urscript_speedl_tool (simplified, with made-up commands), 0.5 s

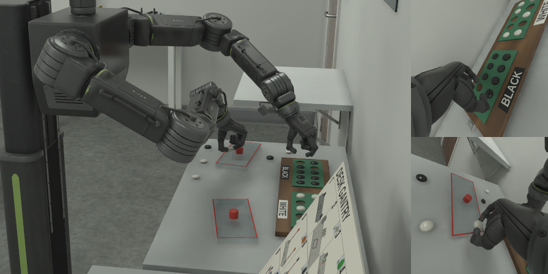R 78 624 1637, 0 100 1, 82 0 57, 9, tips 15 24 91, 15 53 91, 6 38 53, -8 34 48, -18 35 43. L 271 622 1607, 1 100 0, -79 0 62, 17, tips 14 -19 91, 14 -60 92, 6 -36 62, -9 -34 55, -18 -33 50. Base. Camera 1456, 0 33 94, 100 -1 0

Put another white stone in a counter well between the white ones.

right: speedl(in_tool([-0.214, -0.001, -0.001, -0.01, -0.01, 0.22]), a=5)
right: rq_move(255)
right: set_thumb([0.000, 0.000, 0.000])
right: set_index([0.000, 0.000, 0.000])
right: set_middle([0.000, 0.000, -0.002])
right: set_ring([0.000, 0.002, -0.002])
right: set_little([0.000, 0.000, 0.000])
left: speedl(in_tool([-0.161, 0.146, 0.015, 0.00, 0.00, 0.00]), a=5)
left: rq_move(203)
left: set_thumb([0.000, 0.000, 0.000])
left: set_index([0.000, 0.000, 0.000])
left: set_middle([0.000, 0.000, 0.000])
left: set_ring([0.000, 0.000, 0.000])
left: set_little([0.000, 0.000, 0.000])
set_base([0.000, 0.000, 0.000])
